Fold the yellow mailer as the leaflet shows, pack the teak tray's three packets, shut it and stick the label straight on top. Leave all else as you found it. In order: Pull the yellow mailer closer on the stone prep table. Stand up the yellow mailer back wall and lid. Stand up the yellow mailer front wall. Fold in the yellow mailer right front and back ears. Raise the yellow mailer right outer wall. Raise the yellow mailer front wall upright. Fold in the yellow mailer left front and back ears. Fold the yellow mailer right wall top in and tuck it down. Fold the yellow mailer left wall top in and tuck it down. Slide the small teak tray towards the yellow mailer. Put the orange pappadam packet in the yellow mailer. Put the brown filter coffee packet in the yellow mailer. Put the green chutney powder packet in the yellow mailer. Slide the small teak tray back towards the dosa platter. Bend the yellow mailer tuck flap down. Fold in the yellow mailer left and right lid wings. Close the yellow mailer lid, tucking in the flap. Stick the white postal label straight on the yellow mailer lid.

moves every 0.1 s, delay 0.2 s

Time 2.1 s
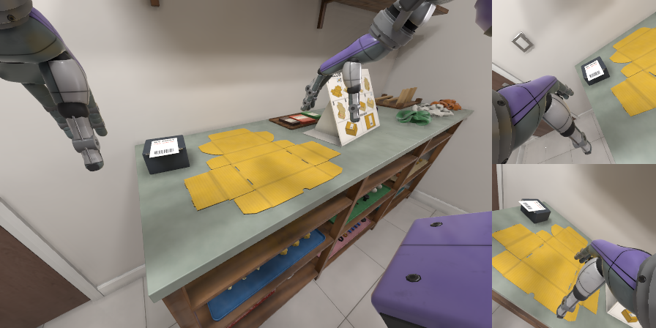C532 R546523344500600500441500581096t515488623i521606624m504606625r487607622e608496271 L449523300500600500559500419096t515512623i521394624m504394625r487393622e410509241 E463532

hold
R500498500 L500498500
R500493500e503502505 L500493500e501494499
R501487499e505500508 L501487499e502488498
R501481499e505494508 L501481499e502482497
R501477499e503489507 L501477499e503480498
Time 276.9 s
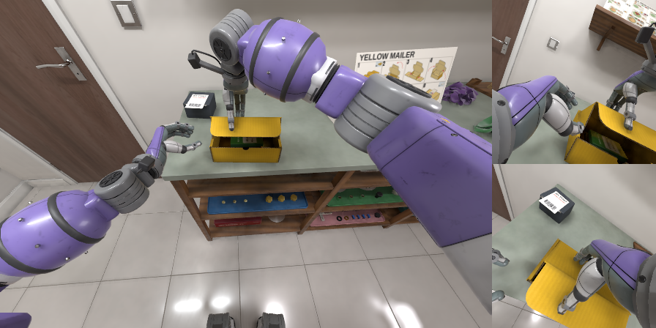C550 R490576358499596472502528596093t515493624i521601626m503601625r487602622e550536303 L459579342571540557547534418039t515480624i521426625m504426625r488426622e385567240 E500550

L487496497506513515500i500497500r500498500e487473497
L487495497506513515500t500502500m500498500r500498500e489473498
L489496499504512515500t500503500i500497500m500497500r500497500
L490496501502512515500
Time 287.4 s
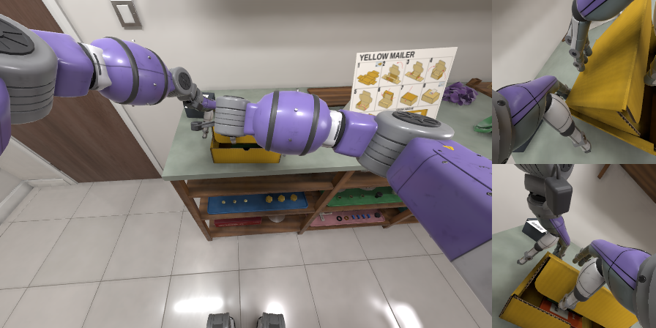C550 R490585360500594535502465594080t515499625i521593626m504595625r488593622e563548299 L472598377498600497435497424096t515510624i521394624m504396625r487395622e429518300 E500550

hold
Rt500504500 Li501497498
Li501497498
Rt500504500i500499500 Li501497498
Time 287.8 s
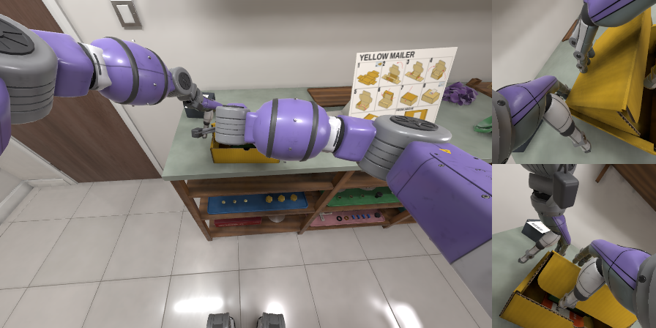C550 R490586359500593537502463593079t515500625i521593626m504595625r488592622e563549299 L472598377498600497435497424096t515510624i521394624m504396625r487395622e429518300 E500550

Rt500505500m500499500r500499500
Li501498499
Ri500499499m500498500r500498500
Rt500505500i500498499
Rt500505500i500498500m500498500r500498500 Li501497498
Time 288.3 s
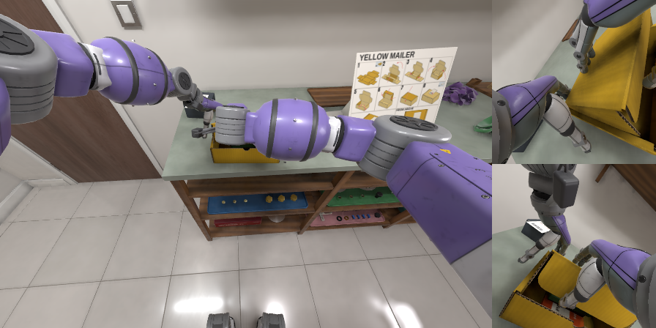C550 R490586359500593537502463593076t515501625i521592626m504594625r488591622e563549299 L472598377498600497435497424096t515510624i521394624m504396625r487395622e429518300 E500550

Rt500506500i500498500m500497500r500497500
Rt500507500i500497500m500497500r500497500
Rm500497500r500497500
Rt500507500i500497500m500497500r500497500
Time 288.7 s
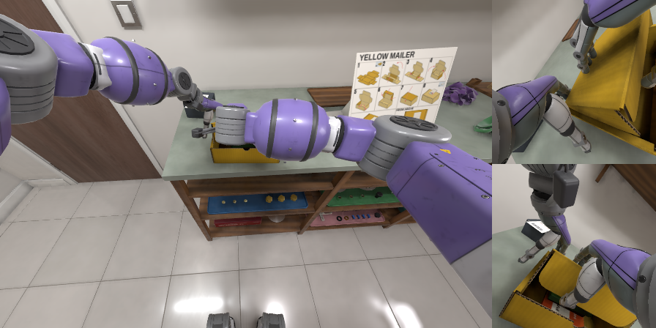C550 R490586359500593537502463593070t515504625i521589626m504590625r488587622e563549299 L472598377498600497435497424096t515510624i521394624m504396625r487395622e429518300 E500550

Ri500496500m500497500r500497500
R500500500t500507500i500496500m500497500r500497500
Ri500496500r500499500
Rt500507500i500496500m500497500
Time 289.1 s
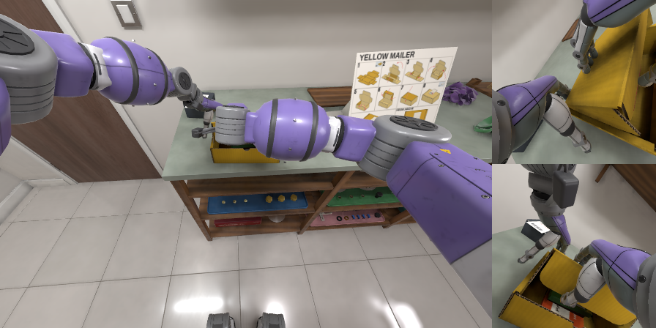C550 R490586360501593537502463593066t515506625i521587626m504588625r488585622e563549299 L472598377498600497435497424096t515510624i521394624m504396625r487395622e429518300 E500550

R500501500498500500500i500495500
R500501501496500500500t500507500
R500501502495499500500m500497500
R500502502495499500500t500506500r500499500
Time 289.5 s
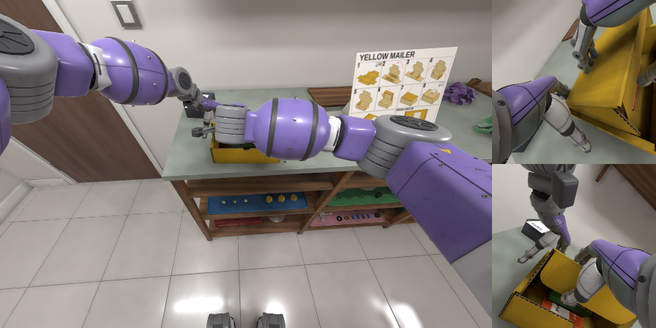C550 R490586360500594535502465594064t515508625i521586625m504587625r488585622e563548299 L472598377498600497435497424096t515510624i521394624m504396625r487395622e429518300 E500550

R500502502494499500500t500502500i500498500m500499500
R500503502493500500500t500499500i500501500m500501500
R500504502492500500500r500501500
R500505502491499500500t500499500i500502500m500502500r500502500
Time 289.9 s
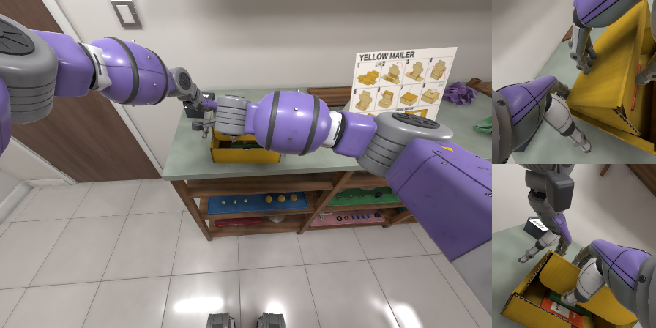C550 R490586360500596529501471596065t515506625i521586625m504587625r488585622e562547300 L472598377498600497435497424096t515510624i521394624m504396625r487395622e429518300 E500550

R500505502488499500500i500501500m500502500r500503500e495493503 Li501497498
R500505501484500500500
R500505501487500500500m500499501 Li501497498
R500505500493500500500
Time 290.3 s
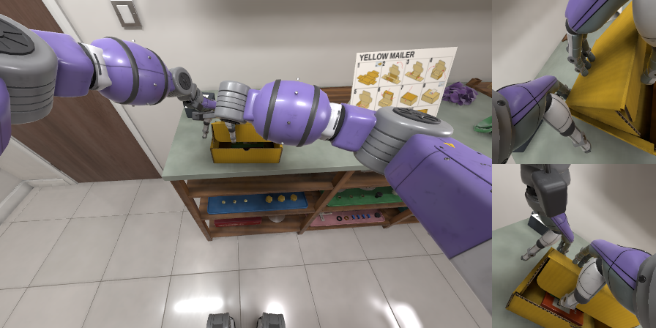C550 R490586360500599514501486599074t515502624i521590625m504592625r488588622e560545301 L472598377498600497435497424096t515510624i521394624m504396625r487395622e429518300 E500550

Rt500503500m500499501r500502500
Rt500508501i500495501m500497501r500496500
Rt500510500i500494500m500496500
hold
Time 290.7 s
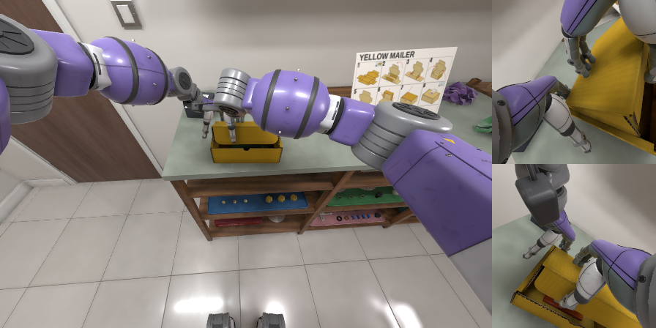C550 R490586360500600510501490599075t515501624i521590625m504593625r488588622e560544301 L472598377498600497435497424096t515510624i521394624m504396625r487395622e429518300 E500550

R501507498500500500500r500499500
R501509497502499500500t501506500r500499500
R501510496503499500500i500495501
R500510496503500500500
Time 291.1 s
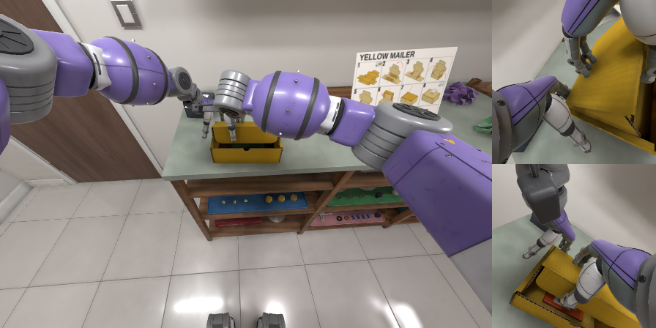C550 R490586360500599513500487599070t515505624i521589625m504592625r488587622e561545301 L472598377498600497435497424096t515510624i521394624m504396625r487395622e429518300 E500550

R500509497502500500500t499505501
Rt499504500i500495500m500497500r500499500
Rt499503500i500496500m500498500
Rt499504500m500496500
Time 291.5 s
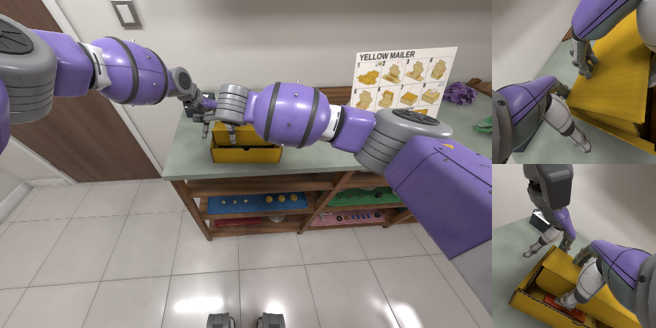C550 R490588360500598518500482598071t515505625i521589625m504592625r488587622e562547300 L472598377498600497435497424096t515510624i521394624m504396625r487395622e429518300 E500550

Rm500497500
Rt499504500m500498500
R500505498t500503500i500498500
R501504495t500501500i500499500m500499500r500499500
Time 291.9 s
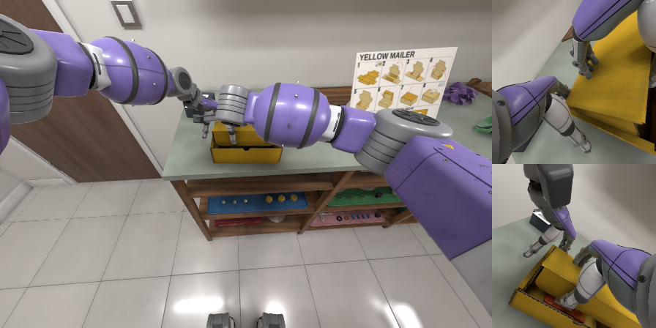C550 R490588360500598518500482598072t515504624i521589625m504592625r488587622e562547300 L472598377498600497435497424096t515510624i521394624m504396625r487395622e429518300 E500550

R501503492t500499500i500501500m500501500r500501500
R501502490497500500500t500499500m500501500r500501500
R501502490m500499500r500499500 Li501496498
R501503490t500501500i500498500m500499500r500499500 Li500499500
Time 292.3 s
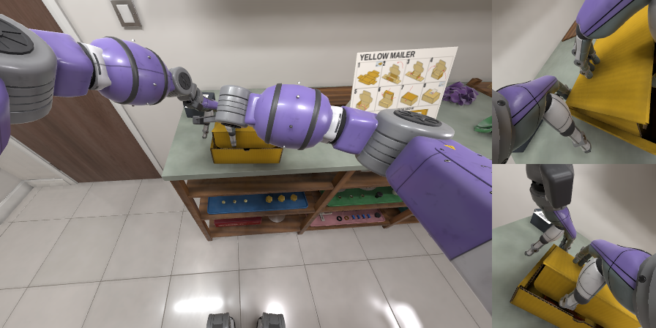C550 R490588357500598517500483598080t515500624i521594624m504596625r488590621e563547300 L472598376498600497435497424096t515510624i522395624m504396625r487395622e429518300 E500550

R500505490501500499500t500497500i500503500m500503500r500505500 L500500500i499500500
R500508490503500499500t500494501i500506501m500506501r500509500 Li499501500
R500511491505500500500t500497501i500503501m500503501
R500513491506500500500t500496500i500504501m500505501r500509500e504507497
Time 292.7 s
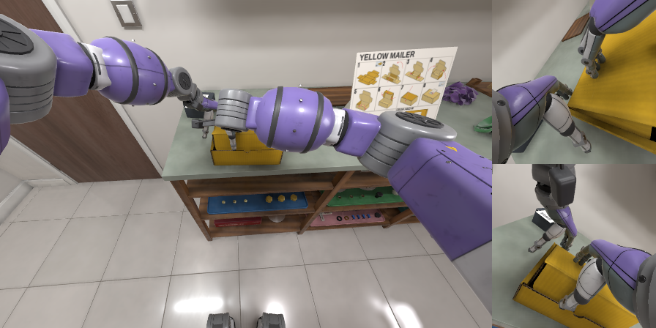C550 R490588354500598520500480598089t515496624i521599624m504601625r488596621e564548299 L472598376498600497435497425096t515510624i521395625m504396625r487395622e429518300 E500550

R500514492506500500500t500497499i500502500m500505500r500508500e503507497
R500513493505500500500i500501500r500504500e502507497
R500514495503500500500t500497500i500499500
R500514496503500500500t500498500m500500501r500498500
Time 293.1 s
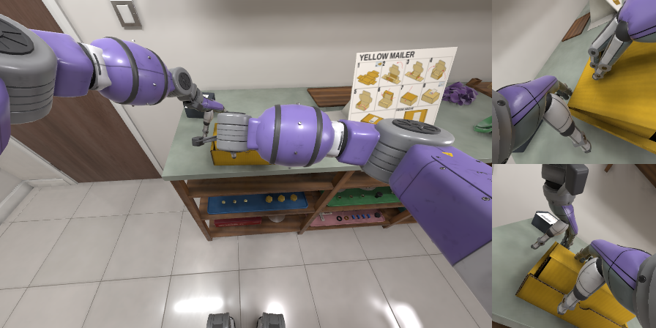C550 R490592351500596530500470596096t515492624i521605624m504608625r487606621e565551298 L472598376498600497435497424096t515510624i521396624m504396625r487395622e429518300 E500550

R500513496503500500500t500499500r500499500
R500513496502500500500r500501500
R500512496502500500500t500499500m500498501
R500512497502500500500m500497500
